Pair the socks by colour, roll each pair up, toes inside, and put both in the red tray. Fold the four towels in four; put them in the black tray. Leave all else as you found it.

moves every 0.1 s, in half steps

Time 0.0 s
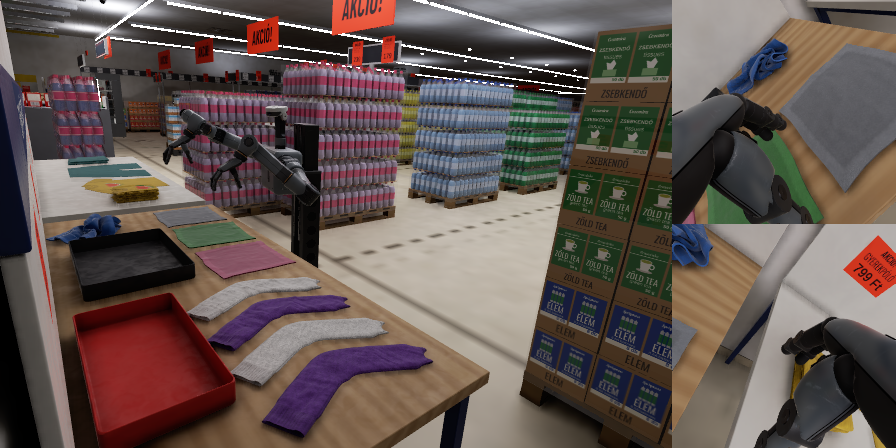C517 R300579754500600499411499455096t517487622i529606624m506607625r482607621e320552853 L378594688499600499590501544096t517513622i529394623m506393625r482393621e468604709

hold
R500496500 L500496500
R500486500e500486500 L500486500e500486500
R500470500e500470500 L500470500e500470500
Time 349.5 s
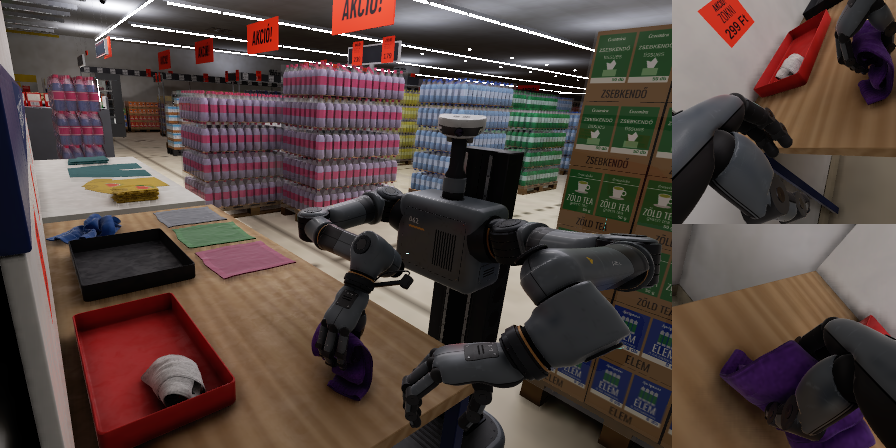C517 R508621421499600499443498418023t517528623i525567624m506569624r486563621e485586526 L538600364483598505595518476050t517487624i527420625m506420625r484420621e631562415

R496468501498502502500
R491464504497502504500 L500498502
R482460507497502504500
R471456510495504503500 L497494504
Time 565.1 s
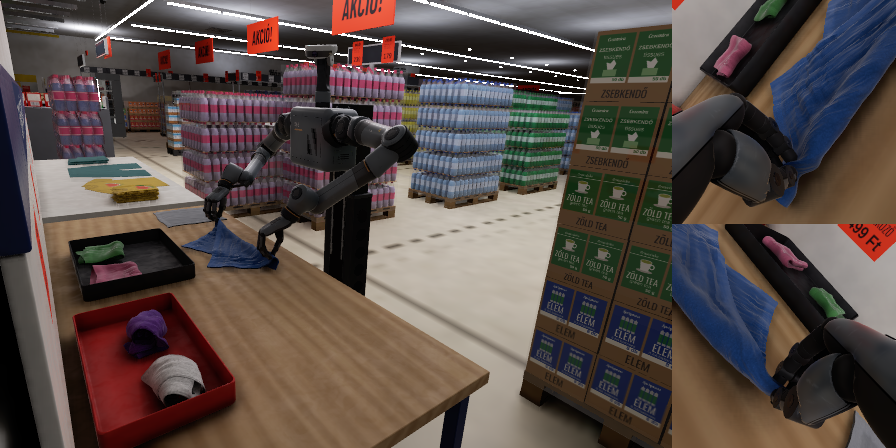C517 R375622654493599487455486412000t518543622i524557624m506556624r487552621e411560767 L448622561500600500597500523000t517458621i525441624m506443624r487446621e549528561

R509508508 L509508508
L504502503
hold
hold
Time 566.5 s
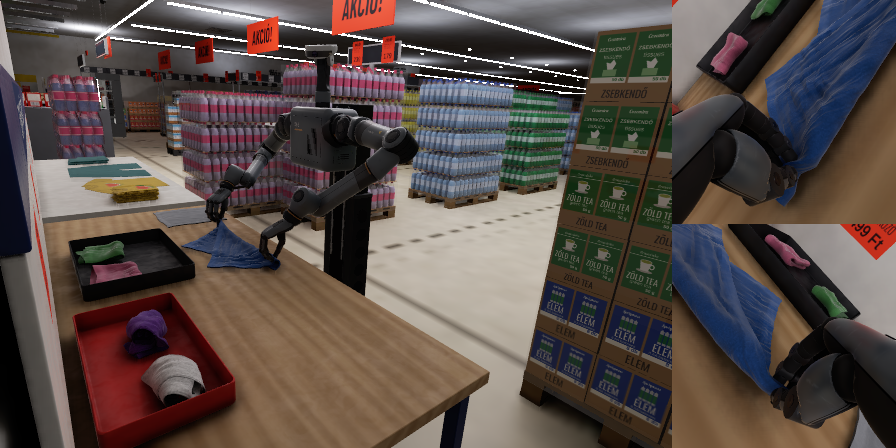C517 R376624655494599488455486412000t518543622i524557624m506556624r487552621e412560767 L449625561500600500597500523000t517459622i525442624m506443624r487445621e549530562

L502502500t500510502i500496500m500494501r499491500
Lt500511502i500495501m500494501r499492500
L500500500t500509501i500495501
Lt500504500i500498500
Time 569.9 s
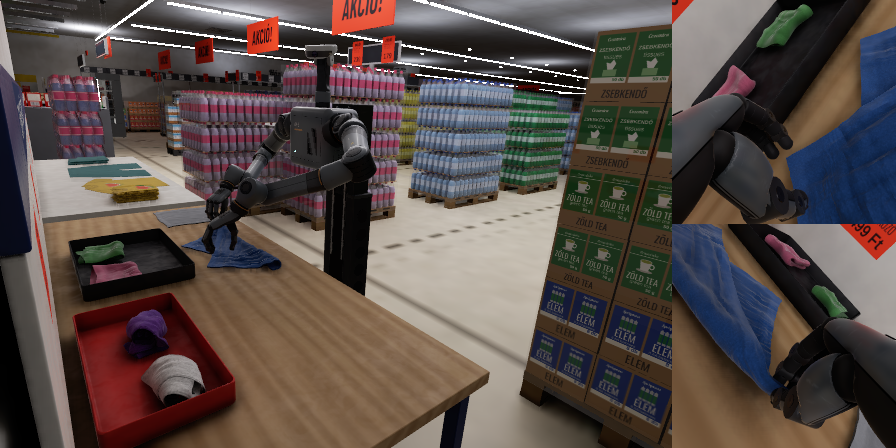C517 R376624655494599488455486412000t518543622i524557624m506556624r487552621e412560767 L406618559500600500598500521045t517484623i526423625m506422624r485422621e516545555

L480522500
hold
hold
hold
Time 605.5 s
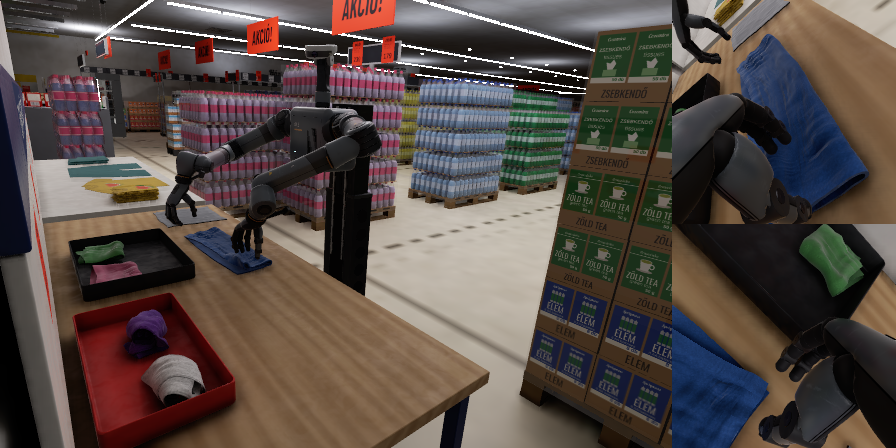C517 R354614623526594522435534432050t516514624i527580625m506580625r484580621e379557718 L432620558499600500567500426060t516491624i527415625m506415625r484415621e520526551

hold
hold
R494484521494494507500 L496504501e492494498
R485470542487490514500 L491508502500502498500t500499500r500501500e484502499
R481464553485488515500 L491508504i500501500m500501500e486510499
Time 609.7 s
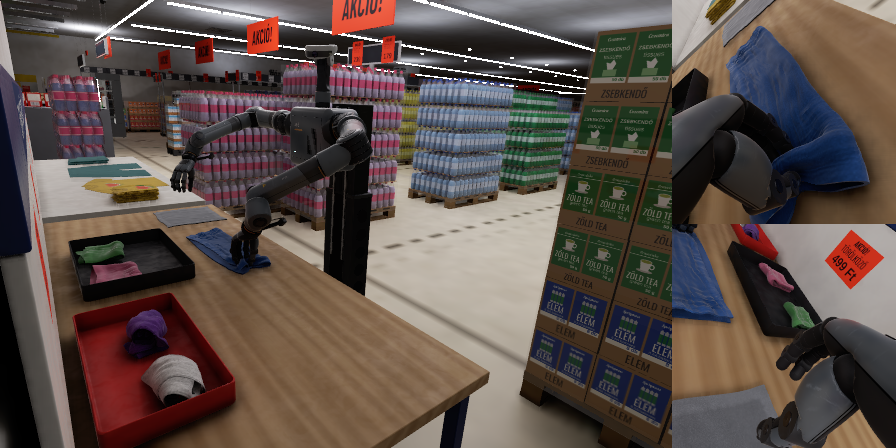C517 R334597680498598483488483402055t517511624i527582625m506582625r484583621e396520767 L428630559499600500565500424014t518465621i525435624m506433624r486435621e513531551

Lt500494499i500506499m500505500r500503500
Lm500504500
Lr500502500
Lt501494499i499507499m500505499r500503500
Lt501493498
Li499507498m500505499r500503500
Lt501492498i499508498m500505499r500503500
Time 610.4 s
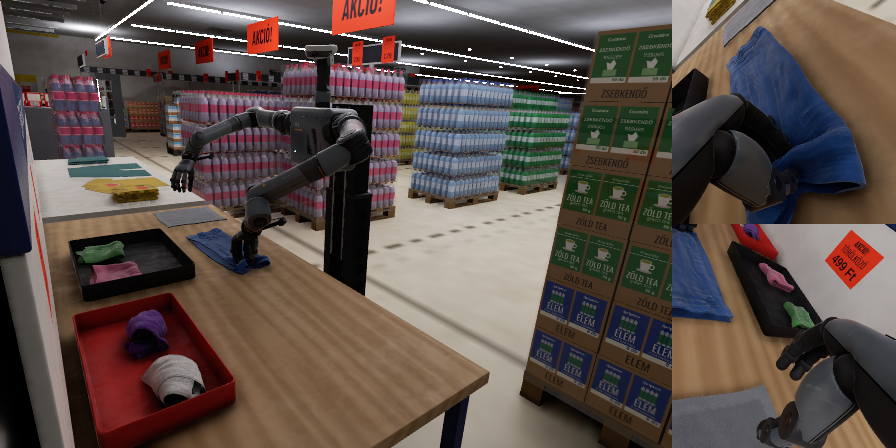C517 R334597680498598483488483402055t517511624i527582625m506582625r484583621e396520767 L428629559499600500565500424009t517463622i525438624m506437624r486440621e513531551

hold
hold
Lt501491497i499508498m500505499r500502499
hold
Lt501490497r500502500
Li499508497m500505498r500502500
Li499509497
Lm500506498
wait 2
L502496500498500498500r500502500
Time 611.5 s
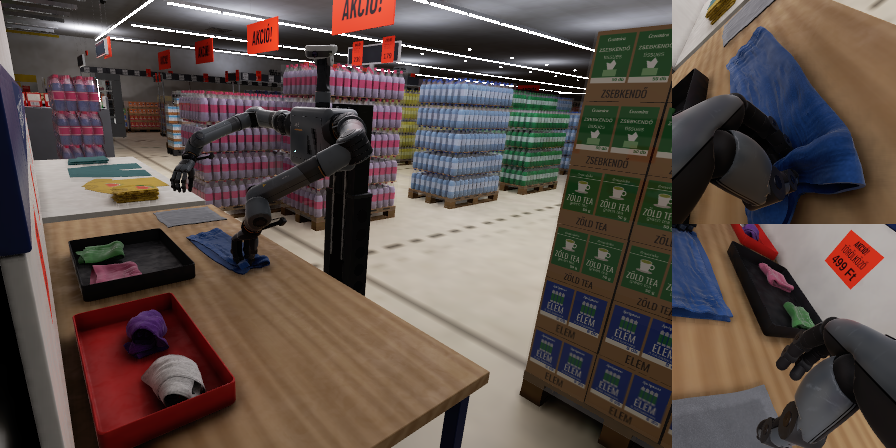C517 R334597680498598483488483402055t517511624i527582625m506582625r484583621e396520767 L428629559500600500565500424008t517463622i525439624m506438624r487443621e513531551

L500486502496500497500
L498480502496500497500
L497476504497500495500
L497476505497500495500t501489496
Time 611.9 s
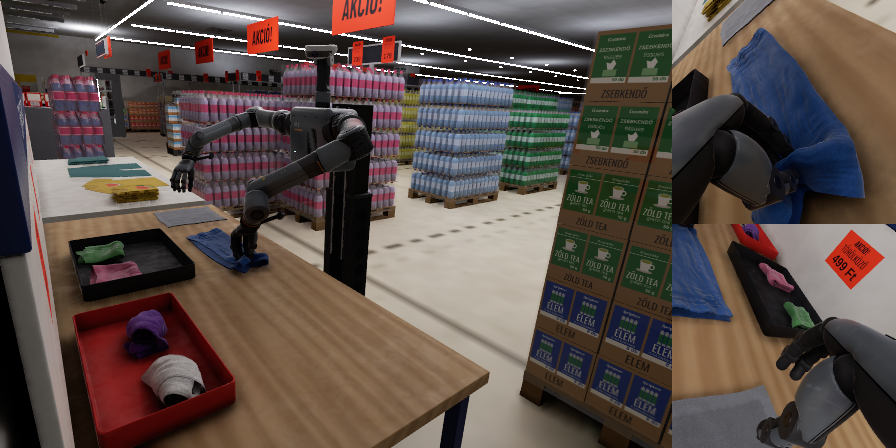C517 R334597680498598483488483402055t517511624i527582625m506582625r484583621e396520767 L428625560502600497565496424007t517463622i525440624m506439624r487444622e513528551

L497476505496500497500
L495476503496500497500
L496478501496500497500
L500486502
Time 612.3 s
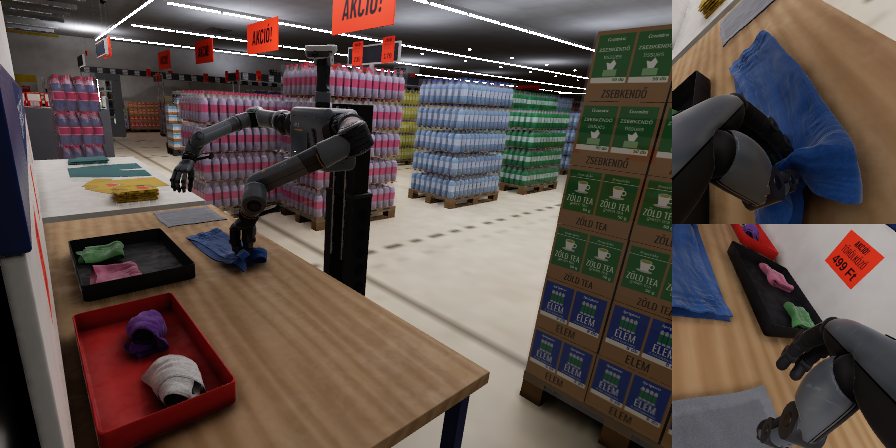C517 R334597680498598483488483402055t517511624i527582625m506582625r484583621e396520767 L427620560504600495565493424007t517463622i525440624m506439624r487444622e513525551

hold
hold
hold
L493486507498500498500
L487474514495500495500
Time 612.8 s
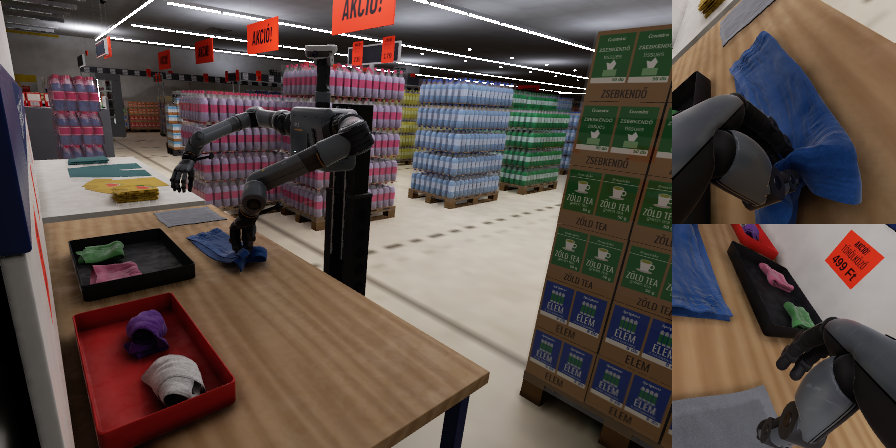C517 R334597680498598483488483402055t517511624i527582625m506582625r484583621e396520767 L427619561505600494565492424007t517463622i525440624m506439624r487444622e513524551

L484468519493500494500
L483468521493500494500
L481470521493500494500
L481472523493500494500
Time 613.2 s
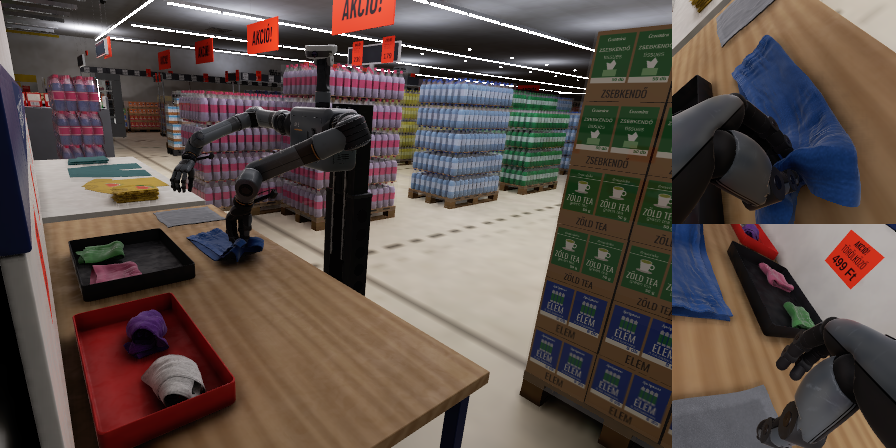C517 R334597680498598483488483402055t517511624i527582625m506582625r484583621e396520767 L423612565510599489564485425007t517463622i525440624m506439624r487444622e511521551

L479470524491500492500e473482501
L476470526489500492500e467480501
L475470530489500492500
L475472532489500492500
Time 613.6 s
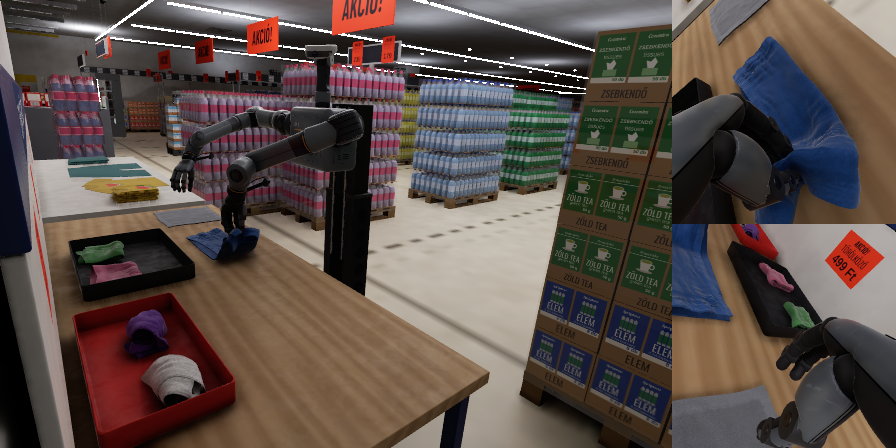C517 R334597680498598483488483402055t517511624i527582625m506582625r484583621e396520767 L419605571515597482563476426007t517463622i525440624m506440624r487444622e505517551

L473476531489502492500
L471478533489502492500
L470482535490500490500
L470484535488500489500
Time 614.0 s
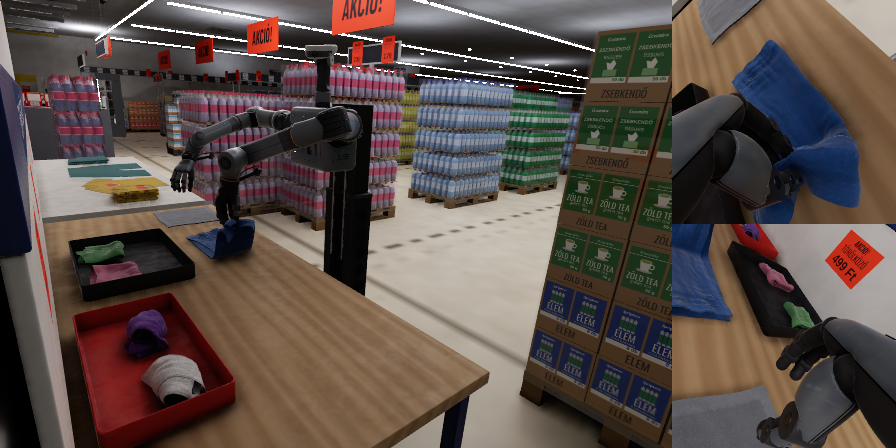C517 R334597680498598483488483402055t517511624i527582625m506582625r484583621e396520767 L413601578522594474561466428007t517463622i525441624m506440624r487444622e495515552

L468488534488500491500e444488515
L468488536488500491500
L470490539488500489500t502488496
L470492539490500490500
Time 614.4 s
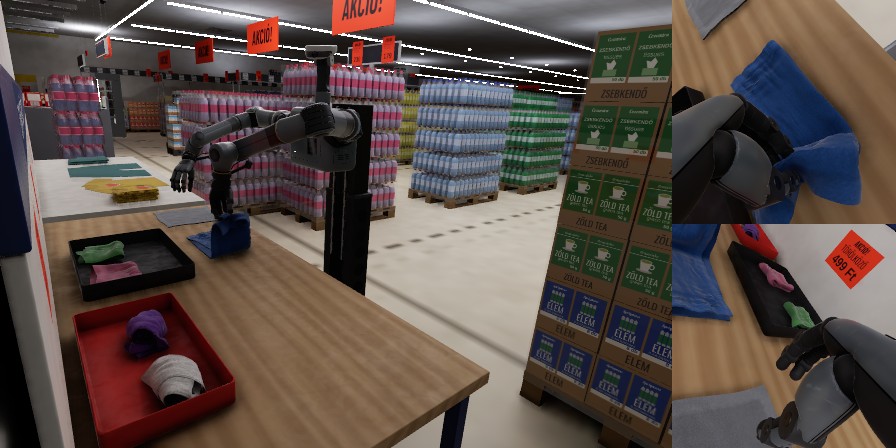C517 R334597680498598483488483402055t517511624i527582625m506582625r484583621e396520767 L406598585529589465558454432007t516464622i525441624m506440624r487444622e483513556

L468494536489500492500
L468496536489500492500
L472500535489500492500
L473504533491500492500
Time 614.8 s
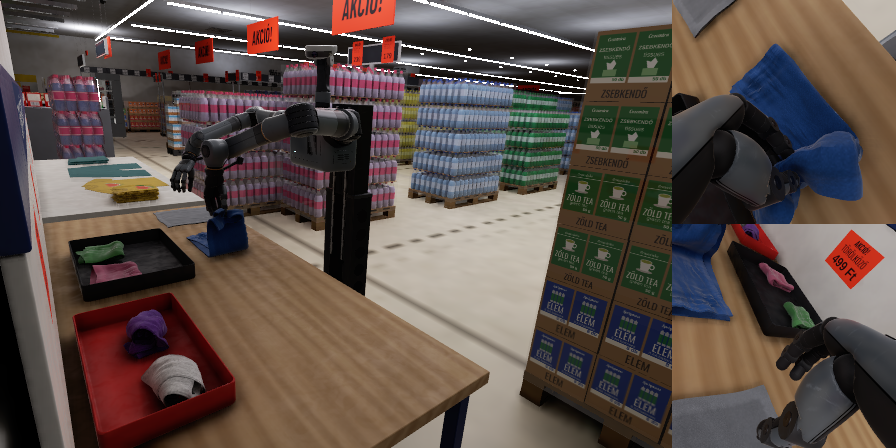C517 R334597680498598483488483402055t517511624i527582625m506582625r484583621e396520767 L400597593535584459554445436007t516464623i525441624m506440624r487444622e471514562

L473510531491500494500
L473516531491500494500
L475520532491502494500e451510539
L475522532491500494500e450512543
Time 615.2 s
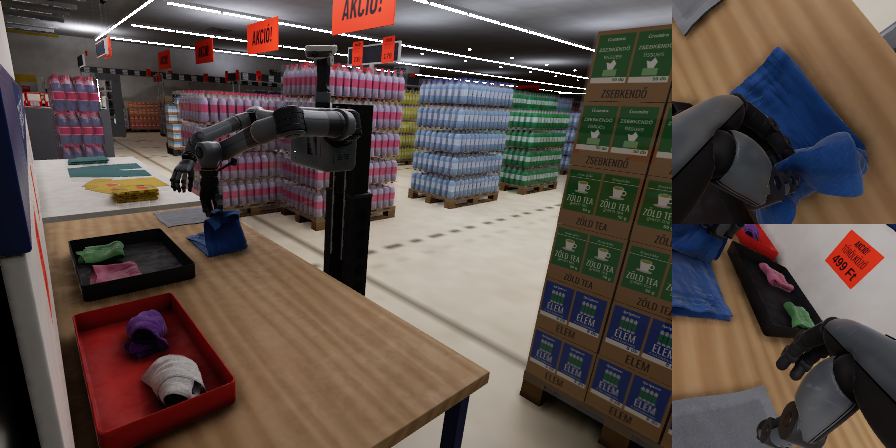C517 R334597680498598483488483402055t517511624i527582625m506582625r484583621e396520767 L394600600540579453551438440007t516464623i525441624m506440624r487444622e460516569

L474526529491500494500e454518544
L475532530491500494500e458522544
L478536528493500494500
L478534526493502494500
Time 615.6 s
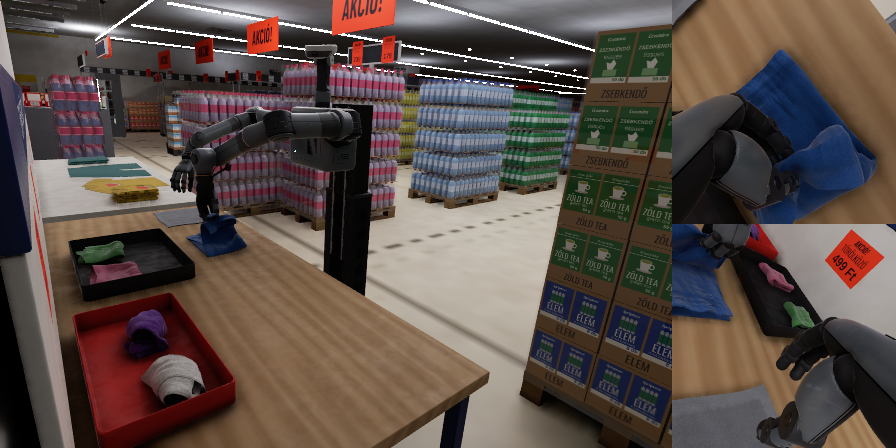C517 R334597680498598483488483402055t517511624i527582625m506582625r484583621e396520767 L389607606544574448548432444006t516464623i525442624m506441624r487444622e451521579

L487520516
L497506505
hold
hold
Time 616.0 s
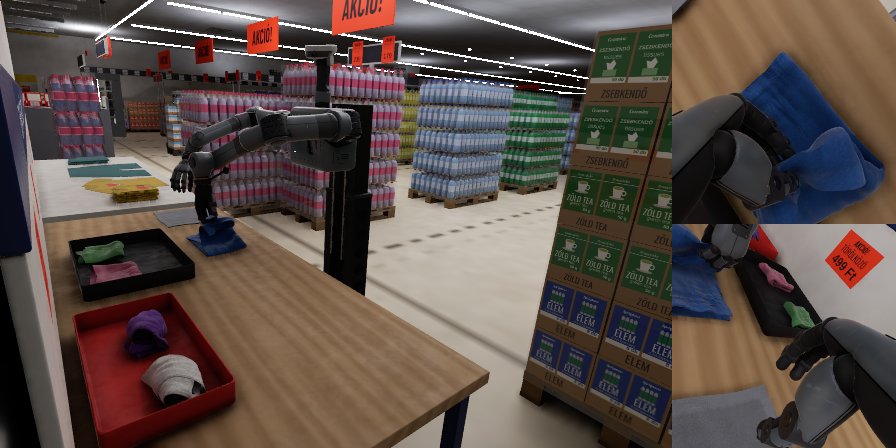C517 R334597680498598483488483402055t517511624i527582625m506582625r484583621e396520767 L387610608545572447547431445006t516464623i525442624m506441624r487444622e449523583

hold
hold
hold
L500500500
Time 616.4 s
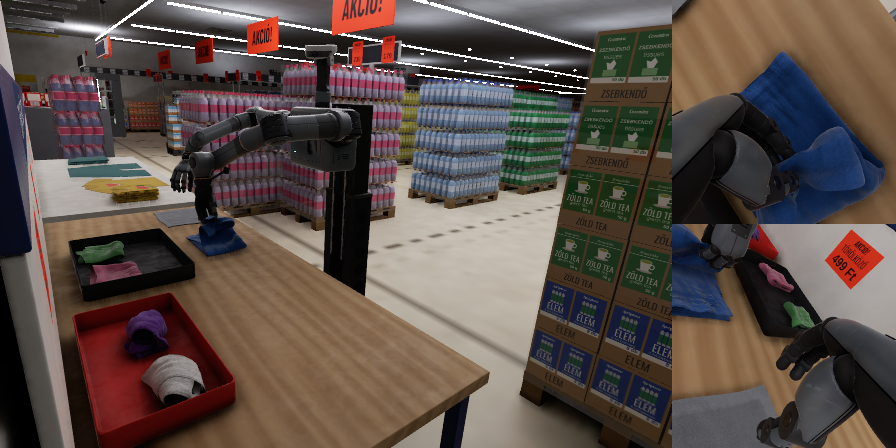C517 R334597680498598483488483402055t517511624i527582625m506582625r484583621e396520767 L387610608544572447547431445006t516464623i525442624m506441624r487444622e449523583

hold
hold
L487514516496498497500
L474528529493498494500
L470532535493500493500
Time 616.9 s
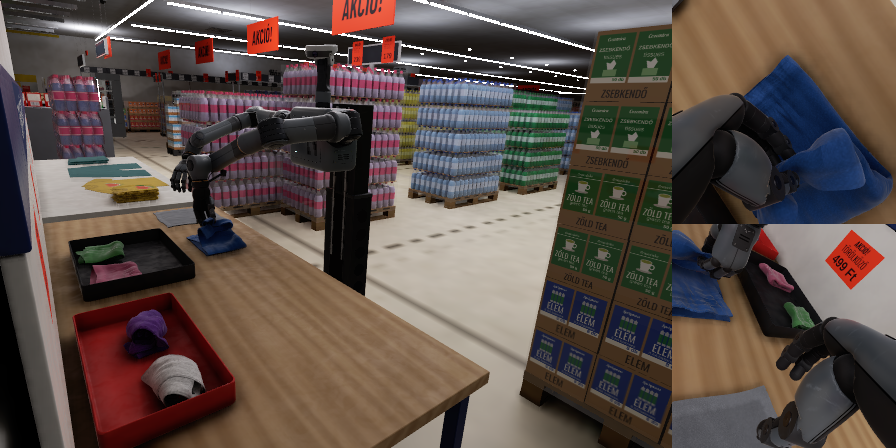C517 R334597680498598483488483402055t517511624i527582625m506582625r484583621e396520767 L383613612547569445545428448006t516464623i525442624m506441623r487444622e445527589

L473530533493502494500
L478526528495502497500
L483524523496500497500r500501499
L486522520496500499500
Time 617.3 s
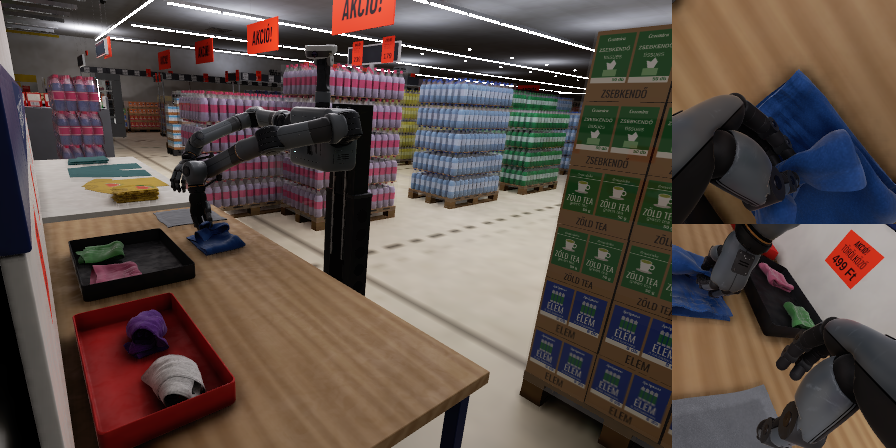C517 R334597680498598483488483402055t517511624i527582625m506582625r484583621e396520767 L379619617549565443542424450006t516464623i525442624m506441623r487444621e441534603

L484522519e494534548
L484522517498500500500e500536551
L489520514
L492514511
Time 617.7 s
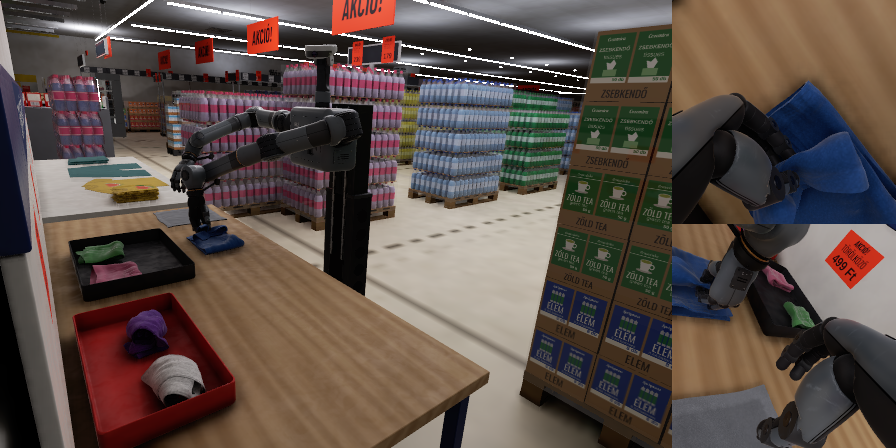C517 R334597680498598483488483402055t517511624i527582625m506582625r484583621e396520767 L376624621550565442542424451006t516464623i525442624m506441623r487445621e440541614

L494510507
hold
L500500500
L500496498t501491498i500504499m500502500r500499500
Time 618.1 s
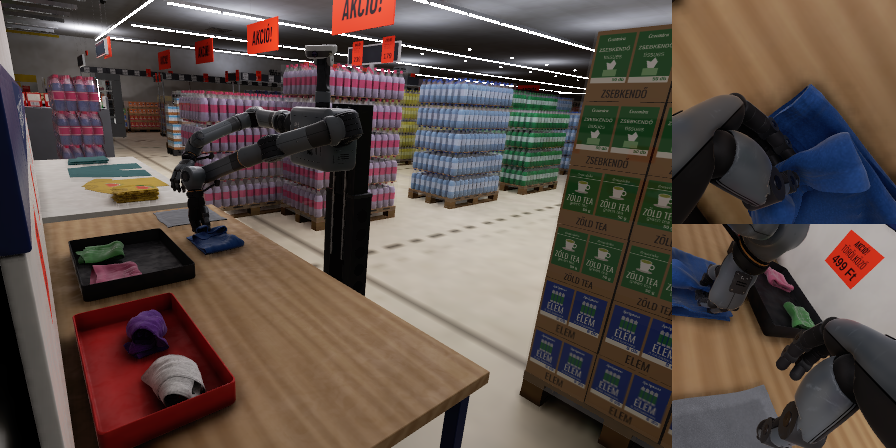C517 R334597680498598483488483402055t517511624i527582625m506582625r484583621e396520767 L375624621549565442542424451006t516464623i525442624m506441623r487445621e440542617

L502496498t501500500i500499501m500498501r499494500
L503496496t500506501i501494501m500495501r499491500
L503494496i500496501m500497501r499493500
L503494496t500510500i501492500m500492500r499492500
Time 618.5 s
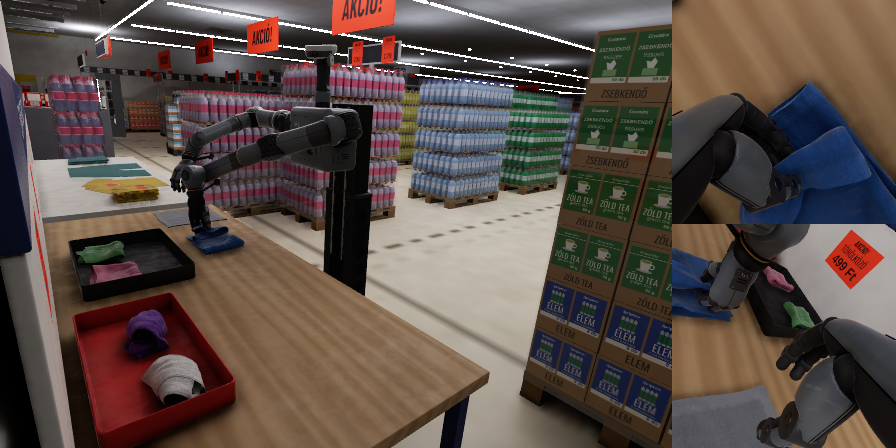C517 R334597680498598483488483402055t517511624i527582625m506582625r484583621e396520767 L376623621549565442542424451016t516469624i525437625m506437625r486437621e440541615

L502494498t500504500i500498500m500498500r500498500
L503494496t500507500i501494500m500494500r499494500
L502494498t500501500i500499500m500499500r500498500
L502496498t500506500i501493500m500493500r499493500
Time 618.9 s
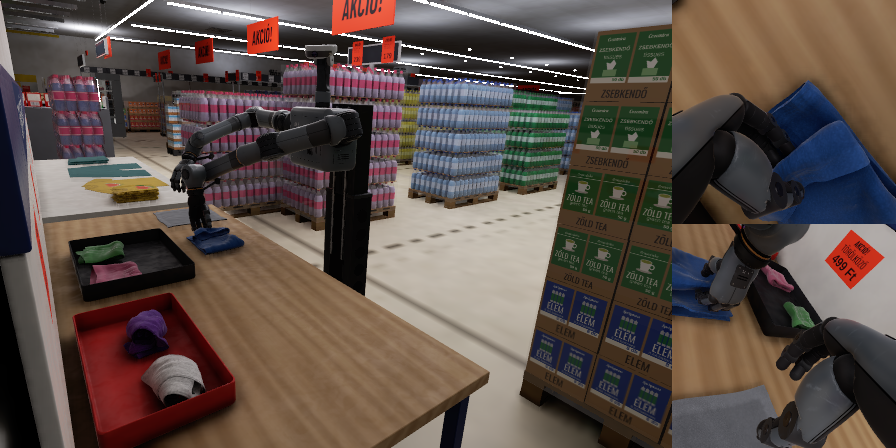C517 R334597680498598483488483402055t517511624i527582625m506582625r484583621e396520767 L376622620549565442542424451027t516475623i525432625m506432625r485431621e440540612

L502496498t500501500i500499500m500498500r500498500
L501494496t500507500i501494500m500493500r499494500
L501494496502500500500t500502500i500499500m500499500r500499500
L502496498504500503500t500507500i501493500m500494500r499493500
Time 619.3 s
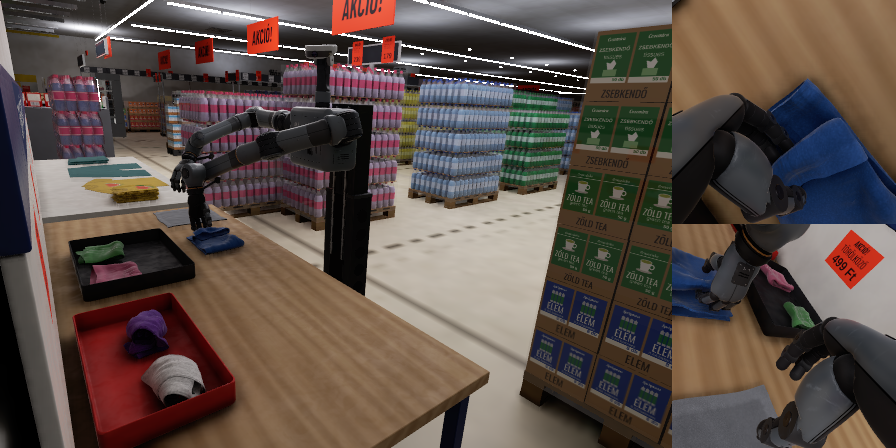C517 R334597680498598483488483402055t517511624i527582625m506582625r484583621e396520767 L376621620549565442542424450037t516480623i526427625m506426625r485427621e440539610

L502496498504500503500t500501500i500498500m500499500r500499500
L502494498504500503500t500507500i501493500m500494500r499494500
L502494498504500503500t500502500i500499500m500499500r500499500
L502496498504500503500t500507500i501494500m500493500r499493500
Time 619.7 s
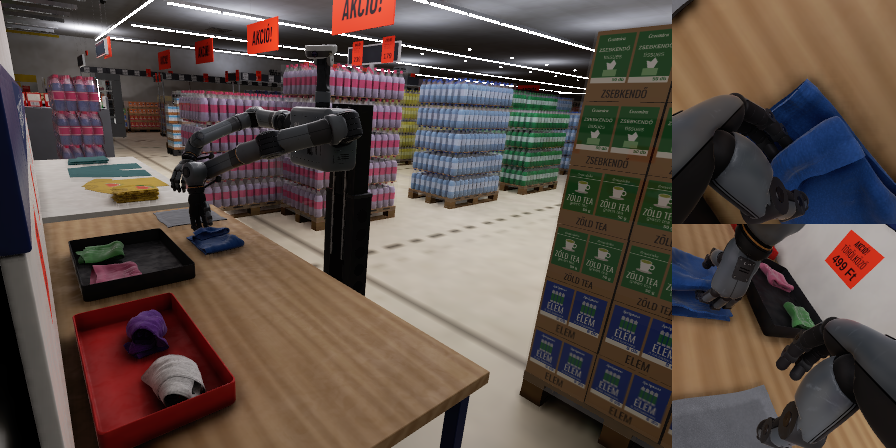C517 R334597680498598483488483402055t517511624i527582625m506582625r484583621e396520767 L377620620547568444544427448046t516485623i526422625m506422625r485422621e441538606

L502496498504500503500t500507500i501494500m500493500r499493500
hold
L500498500502500500500
hold
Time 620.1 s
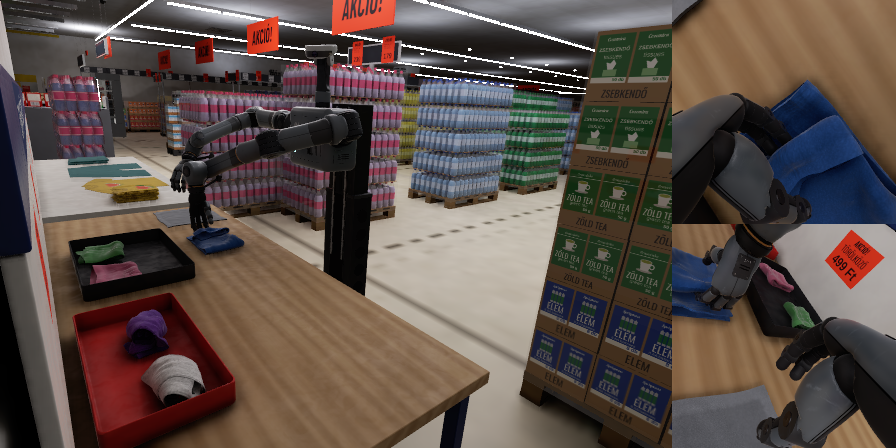C517 R334597680498598483488483402055t517511624i527582625m506582625r484583621e396520767 L377620620547569445545428447059t516491624i527416625m506415625r484415621e441537603

Li500499500
L502502498502500502500m500499500
L505502497511500508500
L507502493519500516500t501501500i500499500r500499500
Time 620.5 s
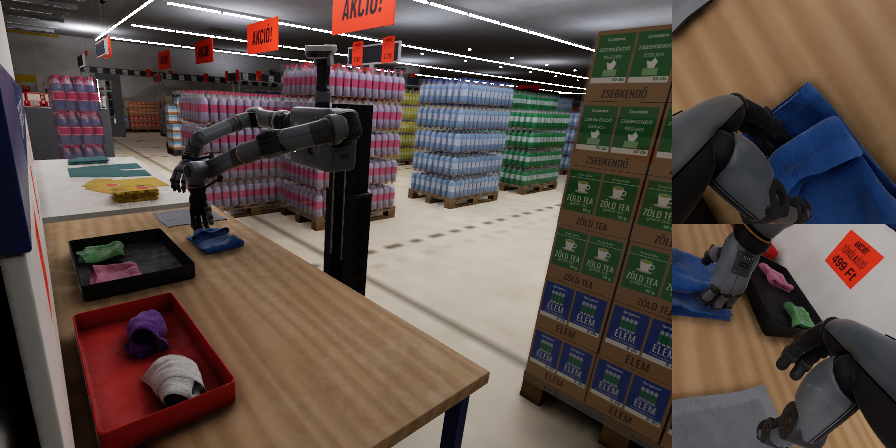C517 R334597680498598483488482402055t517511624i527582625m506582625r484583621e396520767 L377620620543574449548433443060t516492623i527415625m506415625r484415621e443537599

L510502492522500521500
L512502492525500519500m500499500
L511502494525500519500
L509502496523500519500t500501500i500499500r500499500
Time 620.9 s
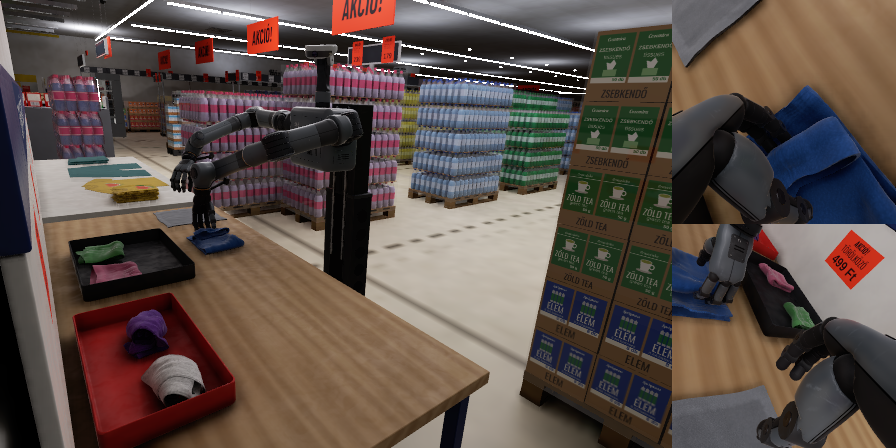C517 R334597680498598483488483402055t517511624i527582625m506582625r484583621e396520767 L379621618530588463557452433061t517492624i527415625m506414625r484414621e451537583

L509504498521500517500
L509506496521498517500
L509506496521500517500
L507506495523500519500t500499500i500499500r500501500
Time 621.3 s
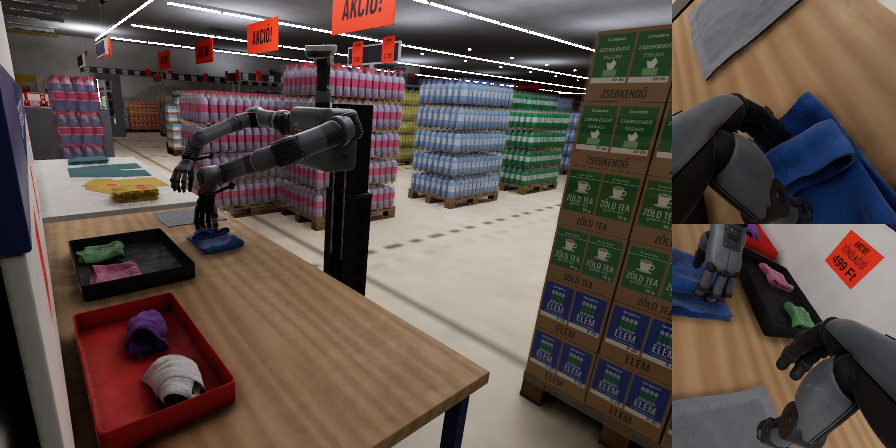C517 R334597680498598483488483402055t517511624i527582625m506582625r484583621e396520767 L380622618518596478562472427062t517493624i527414625m506414625r484414621e459540574

L507510495523500519500i500501500
L509510496521500519500m500501500
L509510496519500516500
L507510497520500514500
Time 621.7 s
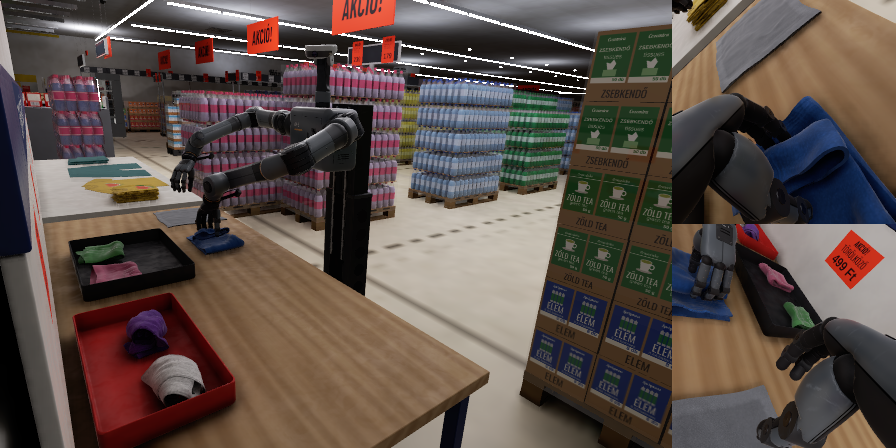C517 R334597680498598483488483402055t517511624i527582625m506582625r484583621e396520767 L381625618505600493564492424061t517492624i527415625m506414625r484414621e469544568

L503508496516500511500
L502506498511500508500
L500502502507500506500
L496500507505500503500
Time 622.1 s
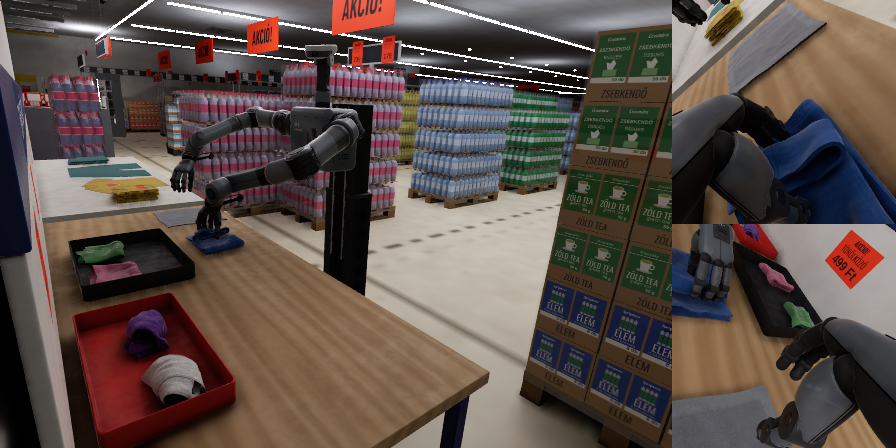C517 R334597680498598483488483402055t517511624i527582625m506582625r484583621e396520767 L381625618499600501565502424061t517492624i527415625m506415625r484414621e473548566

L491498512
L487498516502500502500
L484496517
L484498519
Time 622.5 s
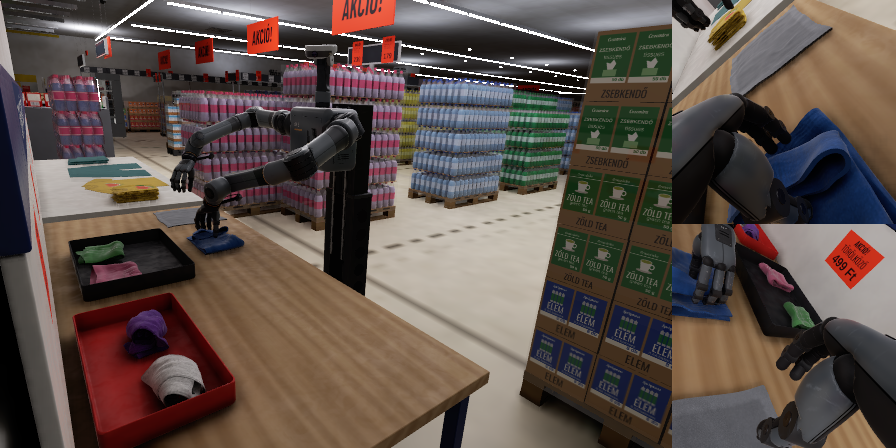C517 R334597680498598483488483402055t517511624i527582625m506582625r484583621e396520767 L378625622498600503565504424061t517492624i527415625m506415625r484414621e471549568

L483496521498500500500
L483494521496500497500
L481492521493500494500
L477492522491500494500
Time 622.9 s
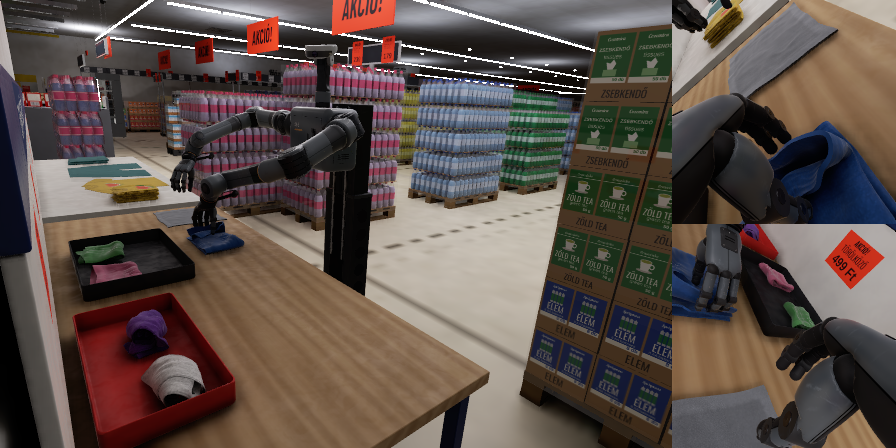C517 R334597680498598483488483402055t517511624i527582625m506582625r484583621e396520767 L374624626501600499565499424061t517492624i527415625m506415625r484414621e466548572

L477492522493500494500
L479494524495500495500e468486524
L479496522498500500500
L477496522502500502500
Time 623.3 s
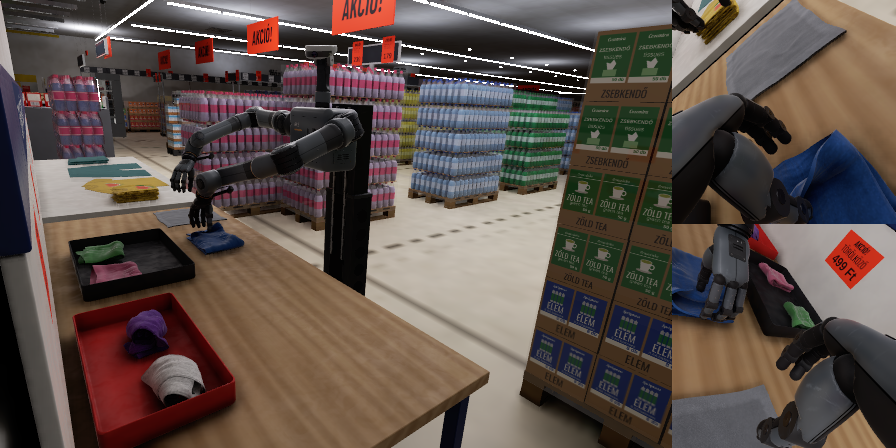C517 R334597680498598483488483402055t517511624i527582625m506582625r484583621e396520767 L369623631503600496565495424061t517492624i527415625m506415625r484414621e459546577

L477498522505500505500
L478498520507500506500
L479498520507500506500
L479498520507500506500
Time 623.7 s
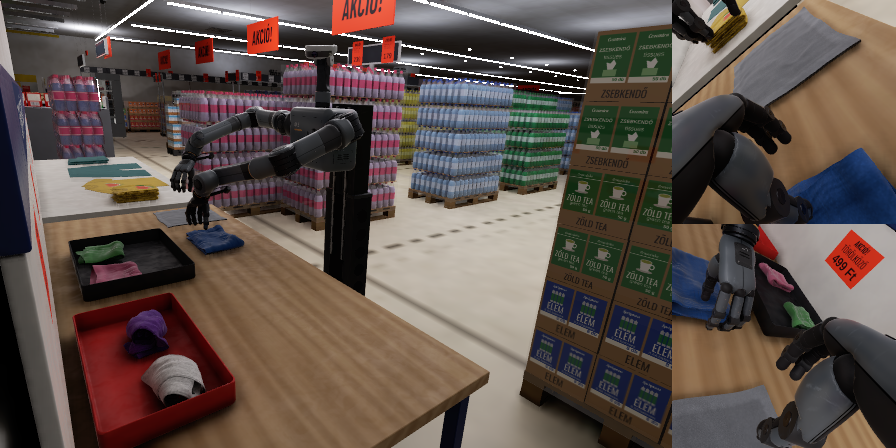C517 R334597680498598483488483402055t517511624i527582625m506582625r484583621e396520767 L364622636499600501565501424061t517492624i527415625m506415625r484414621e457548581

L479498522505500505500
L479498522503498505500
L479496522503500505500
L479496520504500503500
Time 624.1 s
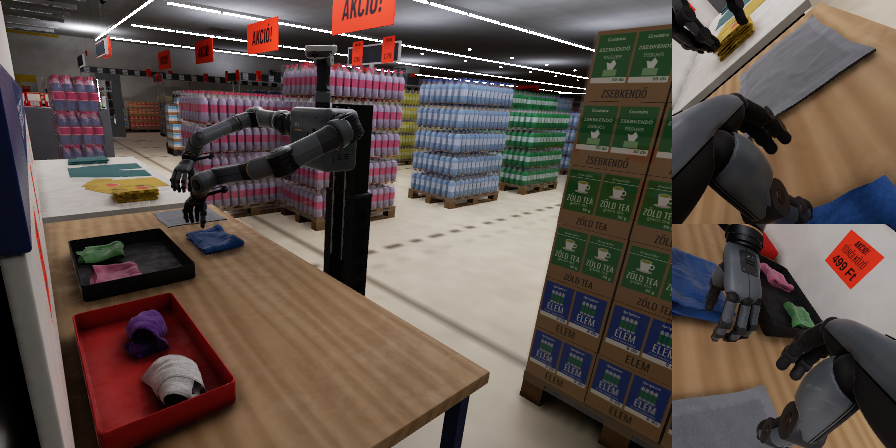C517 R334597680498598483488483402055t517511624i527582625m506582625r484583621e396520767 L359622641496600504565506424061t517492624i527415625m506415625r484414621e454550585

L484496517504500503500
L489496514504500503500
L491492506504500503500
L493486503
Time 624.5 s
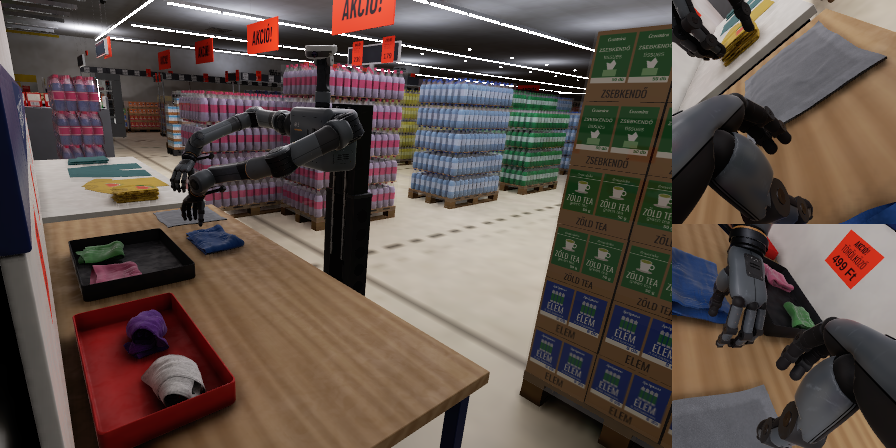C517 R334597680498598483488483402055t517511624i527582625m506582625r484583621e396520767 L357620644495600507565508424061t517492624i527415625m506415625r484414621e453550588

L496480501502500502500
L498474502
L498470502502500502500
L498470502
